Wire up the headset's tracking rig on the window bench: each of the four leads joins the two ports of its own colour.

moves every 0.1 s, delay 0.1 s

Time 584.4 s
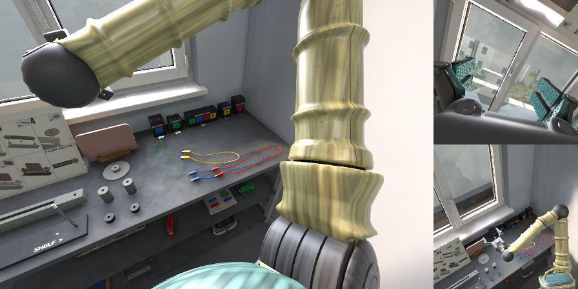C541 R421528367455507589412513454112e549488366

hold
R500498500
R500495500e500495500
R500490499e499489500
R499484499e499484500
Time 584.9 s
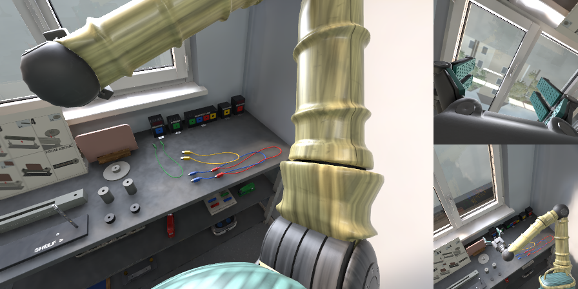C541 R421528367455507589412513454112e549489366

R499480499e500481500
R500476500e502479499
R500475500e502479499
R500478499e501480500
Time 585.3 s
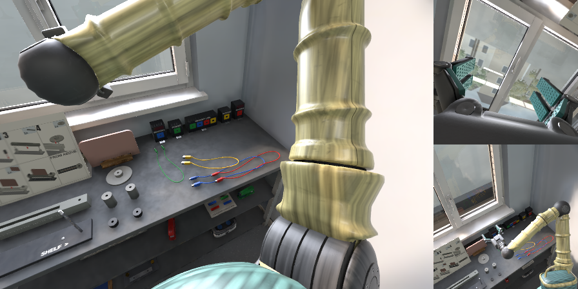C541 R420526367455507589412513454112e550488366

R500480499e500480500
R500480500e500480500
R500479500e500479500
R500479499e500479500
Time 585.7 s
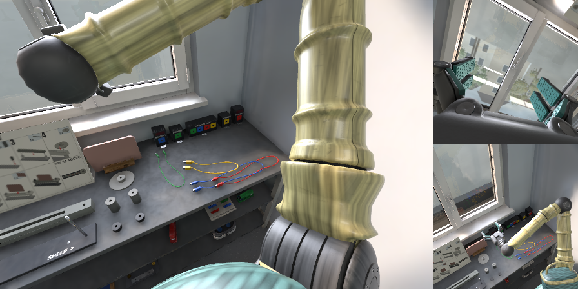C541 R421526367455507589412513454112e550488366

R499480499e499480500
R499481500e499481500
R500480500e500480500
R500479500e500479500
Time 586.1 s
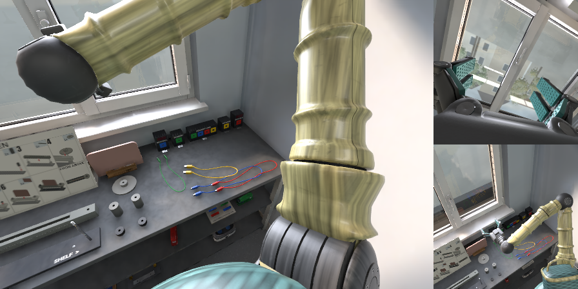C541 R421526367455507589412513454112e550488366

R500479499e500479500
R500481499e499480500
R500481499e499480500
R499479500e500480500
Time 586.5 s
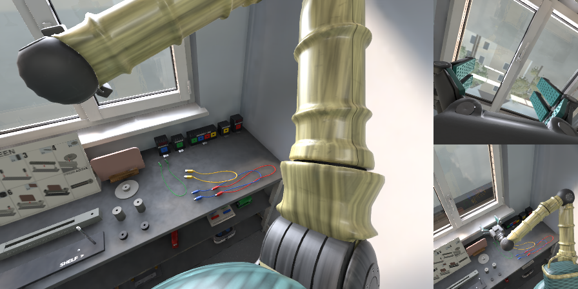C541 R421526367455507589412513454112e550488366

R499479500e500480500
R500480499e500480500
R500481499e500480500
R500481500e500480500
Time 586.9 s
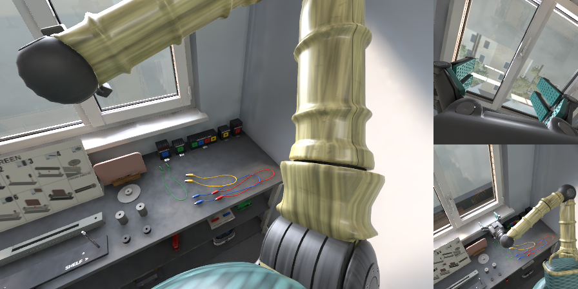C541 R421526367455507589412513454112e550489366

R500481500e499480501
R500484499e497480502
R499490499e498486501
R499495500e499494500
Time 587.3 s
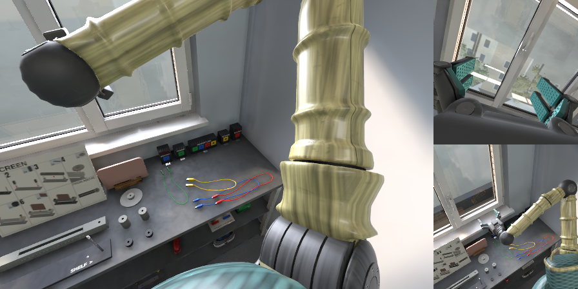C541 R421528367455507589412513454112e549489366

hold
hold
hold
hold
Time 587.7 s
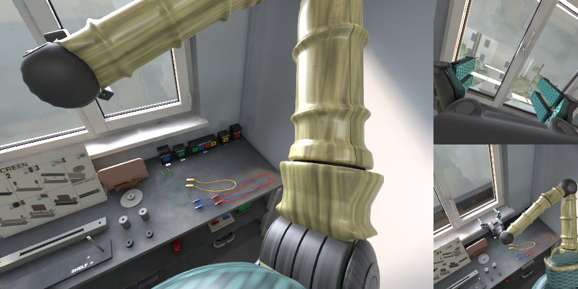C541 R420528367455507589412513454112e549488366

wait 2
R497499500501499500500
R493499501501497500500
R489499502502496500500
R486498503503494500500e499501501
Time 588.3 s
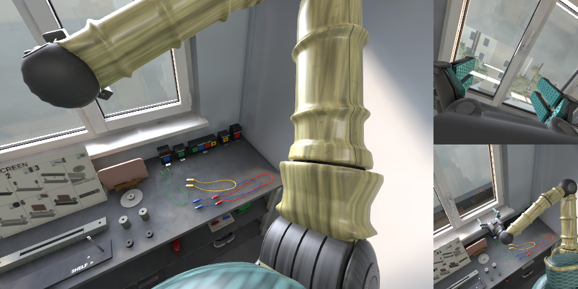C541 R419528368453506588413513452112e549488367

R482497503504492499500e500500501
R479496502505491499500e499502502
R476497502506489499500e498504503
R473498503507488498500e499504504
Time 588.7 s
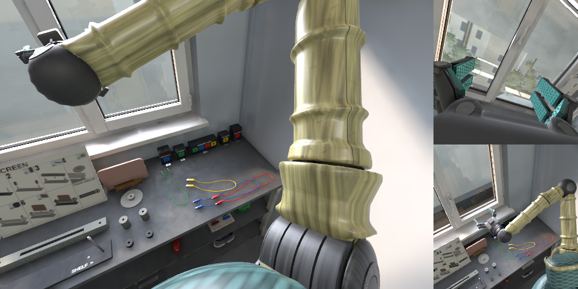C541 R412527369444502583419517445112e548489367

R471498503509486497500e499504504
R470500502510485496500e499505505
R470502500511484495500e498506506
R470505499513483494500e499506506
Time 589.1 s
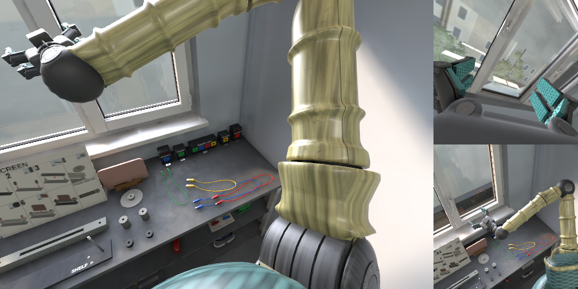C541 R397526371427494568434530432112e546491369

R471508498514482492500e499507506
R473513498516482491500e499507506
R476518497517482490500e498507506
R478525497518481487500e498508507
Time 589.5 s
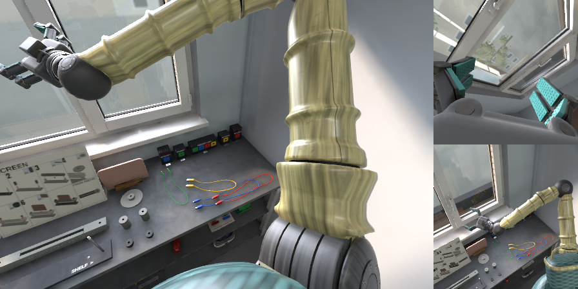C541 R385530370411491546457553427112e545493371

R481531498519481485500e498508507
R486538499520482484500e498508507
R492545502521482483500e498508506
R497551505521482481500e498508506
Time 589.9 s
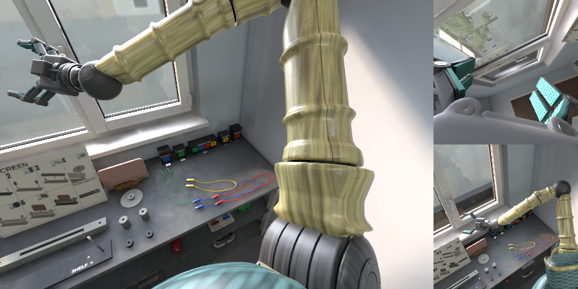C541 R378543370403501523486576437112e543496373

R503556509521483479500e498508506
R509559514521485478500e498507506
R515562519521486478500e497507506
R521563524520486477500e497506505
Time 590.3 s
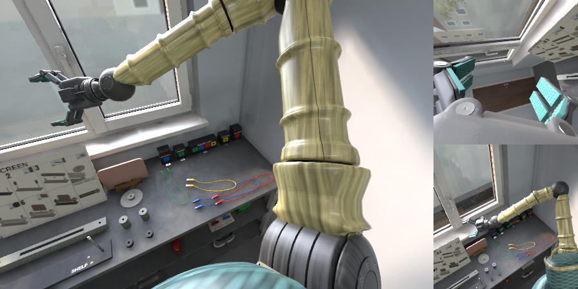C541 R379567374404527502525591466112e542499376

R526562528520488476500e497505504
R532563534521489474500e496505503
R536558536519490475500
R538551537517491476500e496503502
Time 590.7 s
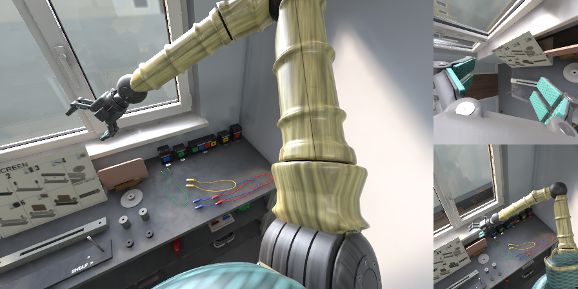C541 R392597388422563499562578505112e541503379

R540545539517492477500e496503503
R541540539516493477500e495502502
R540534538514494478500e494501501
R538529536513495480500e494501500
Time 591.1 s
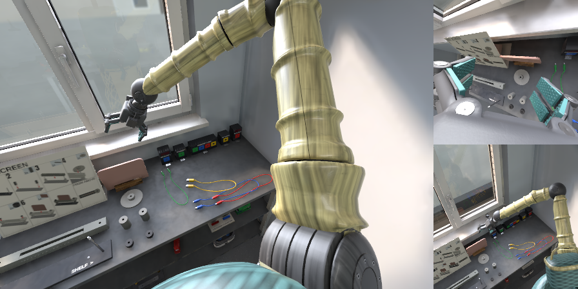C541 R408615403444582507581553527112e541505380

R536522533512496482500e495500500
R533517530511497484500e495500500
R528512526509497486500e495500500
R524510522507498488500e496500500
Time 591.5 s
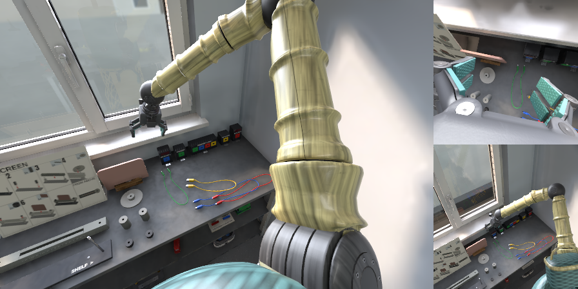C541 R424626418467592520589524540112e540507381

R519507517506499491500e496499500
R513504511505499493500e497499500
R507502506
R503500502501500498500
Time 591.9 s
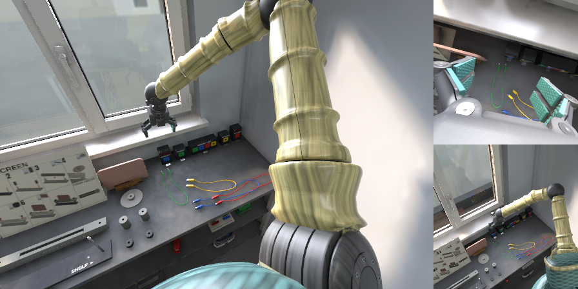C541 R434630427480594528590506544112e539507382

hold
R499499499
R499500499
hold
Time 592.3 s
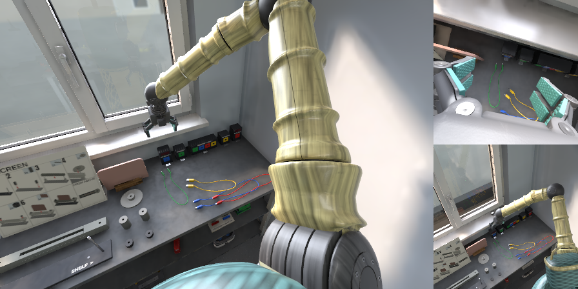C541 R434630427481594528590505543112e539507382

hold
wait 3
R499511499
R498525500
R497539501499499499500e483517510
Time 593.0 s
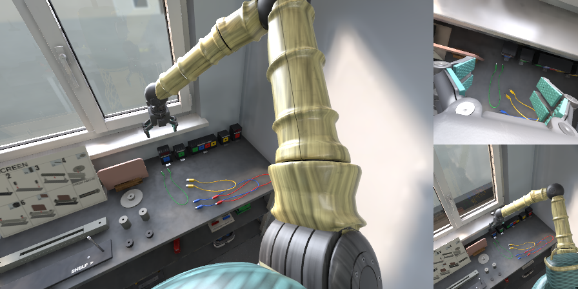C541 R434632427481594528590505543112e537507382

R497547501498498498500e481526514
R498551501495496495500e480533517
R498551501492494493500e481538518
R498552500491493492500e482543518
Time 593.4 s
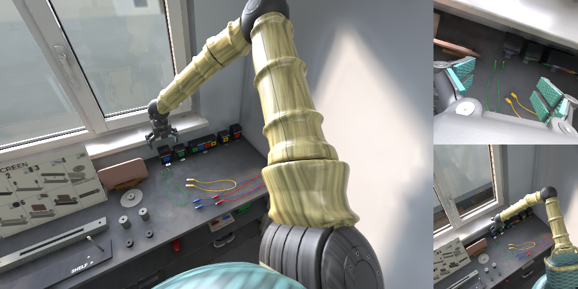C541 R433654428486596522588502547112e527522390

R497552500490492492500e482546517
R497550500490492493500e483547515
R498547500491493494500e483545512
R499538500493495495500e485534507
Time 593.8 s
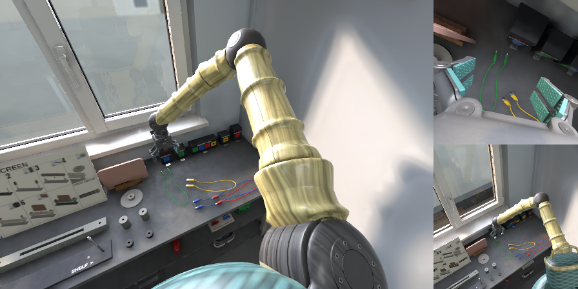C541 R432677428496600506582500557112e519543396

R499526499495497497500e489526505
R499513499498498499500
hold
hold
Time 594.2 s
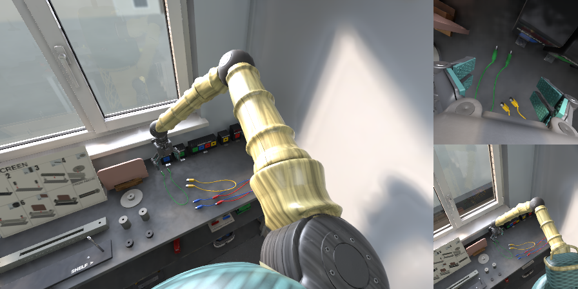C541 R432687428500600500579500561112e516550397

hold
R499508500500503500471
R499518500500506500460
R499526499500508499460
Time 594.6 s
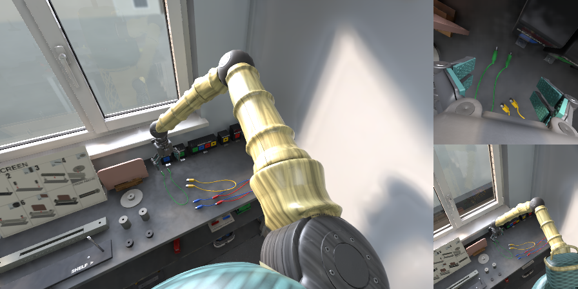C541 R432688429500600500580500559110e515550398

R498529499501509499460e486519501
R499526500501507500460e491517501
R500522500500504501466
R499518499
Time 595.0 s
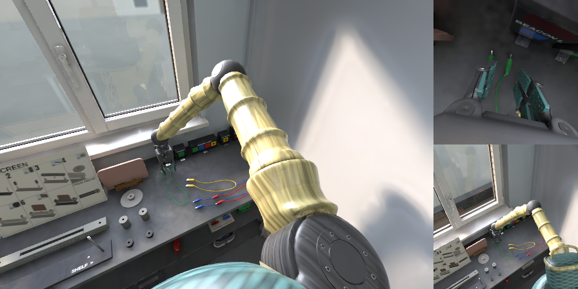C541 R431700429501600500587499550032e510558398

R499515499
R500508499
hold
hold
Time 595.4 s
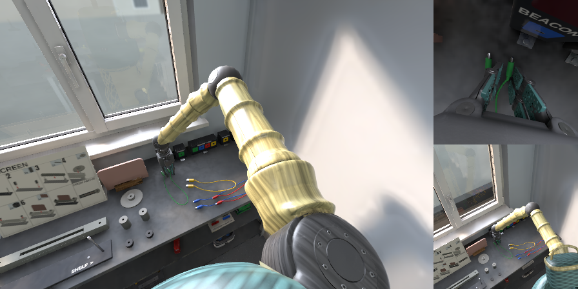C541 R431706429500600500588500548023e508562398

R501501500
R501500500500500499490
R501500500500500499490
R501500500500500500477
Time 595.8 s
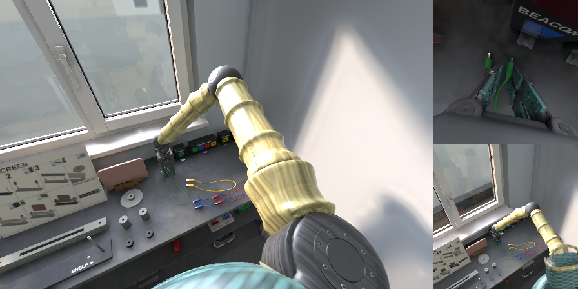C541 R431706429500600500588500548023e508561398

hold
hold
hold
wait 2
R499489499
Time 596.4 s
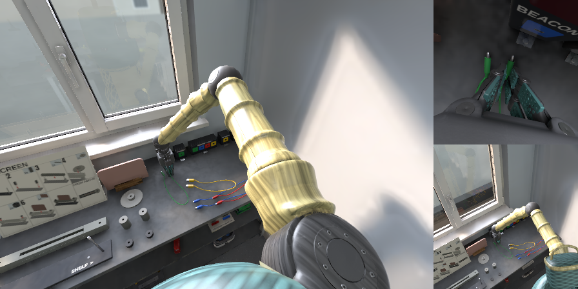C541 R431706429500600500588500548009e508561398

R497480496500499500500
R488481486500495499500e496487497
R478489476500491499500e488494496
R472495470500489500500
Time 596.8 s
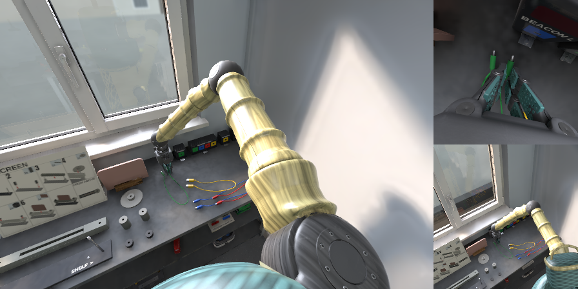C541 R427699425500600500585500553009e506556397

R471499469500489500500
R476504473500490500500
R482510479500493500500
R490515489499496500500e491513499
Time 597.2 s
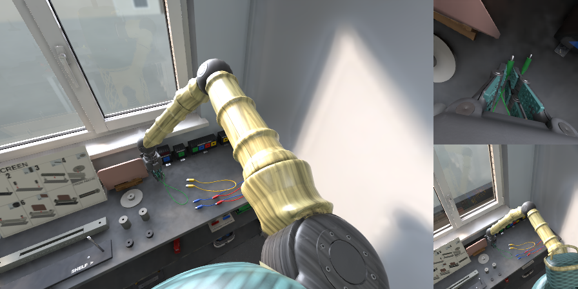C541 R417700413501600501576499565009e496556394

R497517497e496515501
R501512500e500509501
Re500502500
hold
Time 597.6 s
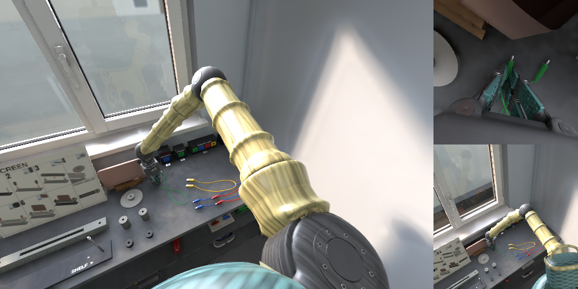C541 R415706411501600500574500567009e495561394

R499499500
hold
hold
hold
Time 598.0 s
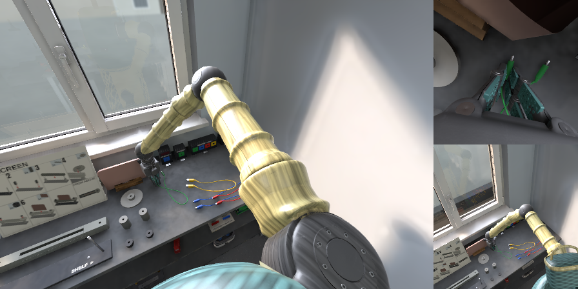C541 R415706411501600500574500567009e495560394

R500499500
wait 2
R500493500501500500511
R500485500501500500518
R500478500
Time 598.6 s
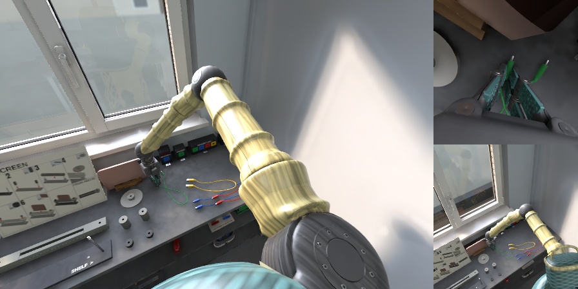C541 R415705411501600500574499567009e495559394

R500476499e510486501
R500476500
R501481500
R499489499
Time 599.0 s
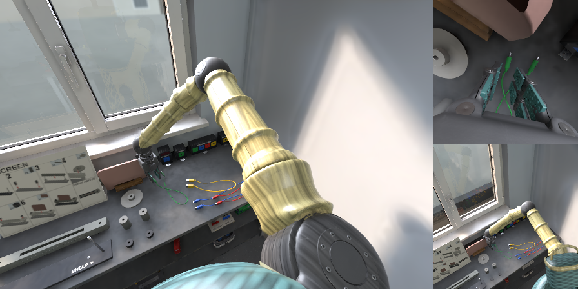C541 R415695412500600501574499567027e498553394

R499496499
hold
hold
Re496497498
